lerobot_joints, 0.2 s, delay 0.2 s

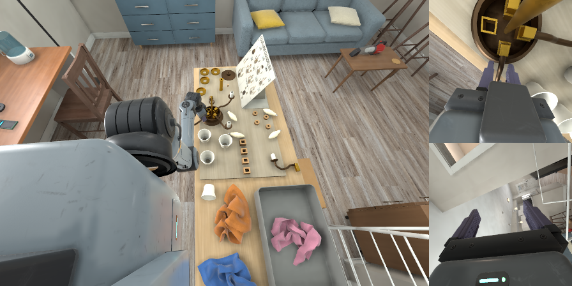R joints -20 138 -18 126 57 -50 26, 579 -395 1481, 98 -5 18, 18 24 -95, 94. L joints 6 4 90 83 -23 -79 -35, 142 677 866, 17 11 -98, 54 -84 0, 30. Torso joints 610. Base. Head 85 63. Camera 165 62 1723, 4 44 -89, 100 -9 0
{"right_j1.pos": -20.0, "right_j2.pos": 138.3, "right_j3.pos": -17.6, "right_j4.pos": 126.2, "right_j5.pos": 57.1, "right_j6.pos": -49.9, "right_j7.pos": 26.1, "right_grip.pos": 100, "left_j1.pos": 5.7, "left_j2.pos": 3.9, "left_j3.pos": 90.4, "left_j4.pos": 82.8, "left_j5.pos": -22.9, "left_j6.pos": -79.5, "left_j7.pos": -35.2, "left_grip.pos": 32, "t1.pos": 610.0, "forward.pos": 0.0, "left.pos": 0.0, "turn_left.pos": 0.0, "pan.pos": 85.0, "tilt.pos": 63.5}

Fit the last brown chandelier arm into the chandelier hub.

{"right_j1.pos": -20.0, "right_j2.pos": 138.3, "right_j3.pos": -17.5, "right_j4.pos": 126.2, "right_j5.pos": 57.0, "right_j6.pos": -50.0, "right_j7.pos": 26.1, "right_grip.pos": 100, "left_j1.pos": 6.0, "left_j2.pos": 3.8, "left_j3.pos": 90.4, "left_j4.pos": 83.8, "left_j5.pos": -23.0, "left_j6.pos": -80.5, "left_j7.pos": -35.1, "left_grip.pos": 45, "t1.pos": 610.0, "forward.pos": 0.0, "left.pos": 0.0, "turn_left.pos": 0.0, "pan.pos": 84.9, "tilt.pos": 63.5}
